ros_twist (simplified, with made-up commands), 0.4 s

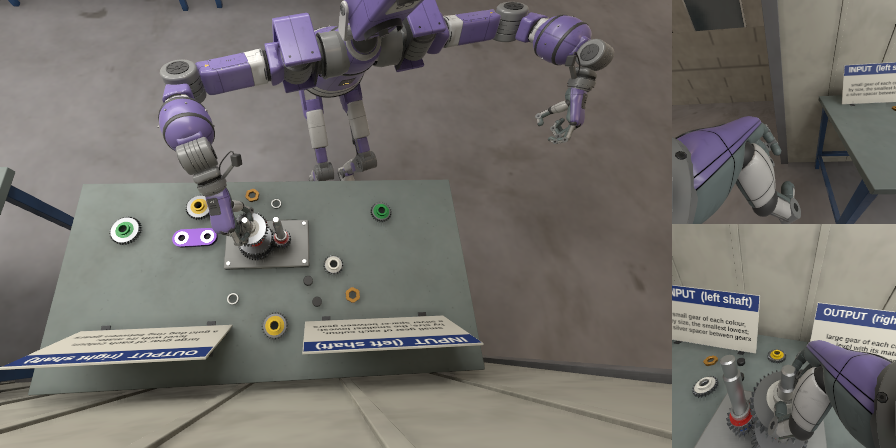R 521 -440 155, 18 43 -88, 92 -39 -1, 17, tips 18 23 108, 18 66 108, 6 45 63, -10 43 56. L 484 462 183, 2 -48 -87, -100 -3 0, 27, tips 17 -18 107, 17 -76 107, 7 -44 74, -10 -41 66. Base. Camera 839 -358 944, -32 16 -93, 31 95 6

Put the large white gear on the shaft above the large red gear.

right_twist: {linear: {x: -0.001, y: -0.002, z: -0.109}, angular: {x: 0.00, y: 0.00, z: 0.00}}
right_gripper: {position: 0.002}
right_thumb: {thumb_x: 0.000, thumb_y: 0.000, thumb_z: 0.000}
right_index: {index_x: 0.000, index_y: 0.000, index_z: 0.000}
right_middle: {middle_x: 0.000, middle_y: 0.000, middle_z: 0.000}
right_ring: {ring_x: 0.000, ring_y: 0.000, ring_z: 0.000}
left_twist: {linear: {x: 0.000, y: 0.000, z: 0.000}, angular: {x: 0.00, y: 0.00, z: 0.00}}
left_gripper: {position: 0.027}
left_thumb: {thumb_x: 0.000, thumb_y: 0.000, thumb_z: 0.000}
left_index: {index_x: 0.000, index_y: 0.000, index_z: 0.000}
left_middle: {middle_x: 0.000, middle_y: 0.000, middle_z: 0.000}
left_ring: {ring_x: 0.000, ring_y: 0.000, ring_z: 0.000}
cmd_vel: {linear: {x: 0.000, y: 0.000}, angular: {z: 0.000}}
